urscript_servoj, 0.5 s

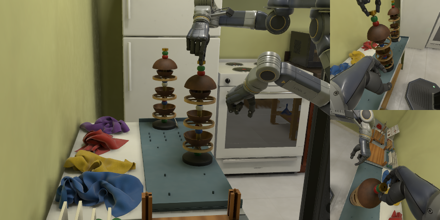R joints 21 93 -77 89 94 -66 -2, 469 54 406, 0 0 -100, 34 94 -1, 19, tips 15 23 124, 15 71 125, 6 43 74, -10 41 65, -21 39 58. L joints 85 38 -72 108 81 -96 -22, 354 217 253, -29 -31 -91, -72 70 0, 19, tips 15 -23 125, 16 -71 125, 6 -43 74, -10 -40 66, -22 -39 60. Torso joints 734. Base. Camera 747 1347 601, -11 -95 -28, -99 11 1
servoj([0.3693, 1.6298, -1.3438, 1.5484, 1.6449, -1.1578, -0.0315]) # right
rq_move(203) # right
set_thumb([0.015, 0.023, 0.124]) # right
set_index([0.015, 0.071, 0.125]) # right
set_middle([0.006, 0.043, 0.074]) # right
set_ring([-0.010, 0.041, 0.065]) # right
set_little([-0.021, 0.039, 0.058]) # right
servoj([1.4884, 0.6567, -1.2527, 1.8853, 1.4189, -1.6821, -0.3875]) # left
rq_move(203) # left
set_thumb([0.015, -0.023, 0.125]) # left
set_index([0.016, -0.071, 0.125]) # left
set_middle([0.006, -0.043, 0.074]) # left
set_ring([-0.010, -0.040, 0.066]) # left
set_little([-0.022, -0.039, 0.060]) # left
set_torso([0.734])
set_base([0.000, 0.000, 0.0000])

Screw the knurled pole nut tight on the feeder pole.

servoj([0.2495, 1.5635, -1.2603, 1.2519, 1.9249, -1.4141, -0.8013]) # right
rq_move(202) # right
set_index([0.016, 0.071, 0.125]) # right
set_middle([0.006, 0.043, 0.075]) # right
set_ring([-0.010, 0.040, 0.066]) # right
set_little([-0.021, 0.039, 0.059]) # right
servoj([1.4902, 0.6568, -1.2533, 1.8893, 1.4196, -1.6831, -0.3851]) # left
rq_move(204) # left
set_index([0.015, -0.071, 0.125]) # left
set_little([-0.021, -0.039, 0.060]) # left
set_base([0.000, 0.000, -0.0001])
